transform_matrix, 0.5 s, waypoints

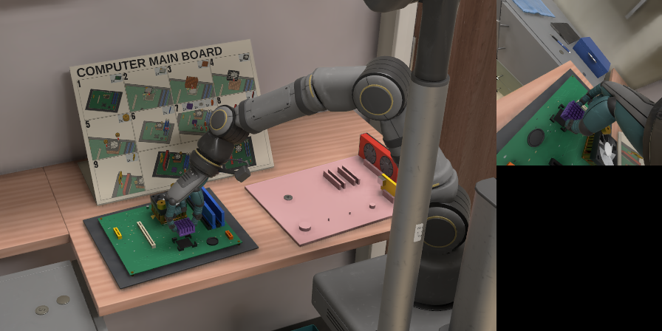R 330 391 931, -1 -1 -100, -5 100 -1, 16, tips 13 20 104, 13 59 105, 6 38 53. Base. Camera -859 780 1831, 78 -34 -52, -40 -92 1
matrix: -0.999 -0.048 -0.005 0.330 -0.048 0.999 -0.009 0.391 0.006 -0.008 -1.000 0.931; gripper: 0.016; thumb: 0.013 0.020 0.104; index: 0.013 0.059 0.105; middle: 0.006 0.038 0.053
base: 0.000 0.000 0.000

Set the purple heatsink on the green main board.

matrix: -0.998 -0.057 -0.007 0.328 -0.057 0.998 -0.001 0.394 0.007 -0.001 -1.000 0.915; gripper: 0.001; thumb: 0.014 0.034 0.100; index: 0.015 0.044 0.101; middle: 0.006 0.038 0.052
